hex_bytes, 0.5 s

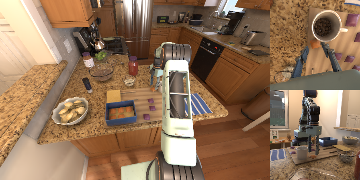R 163 575 673, -1 100 0, 52 0 -85, 56. Base. Camera 1553, 0 68 73, 100 0 0

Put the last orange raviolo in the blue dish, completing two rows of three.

80E81689680080080097A800800800
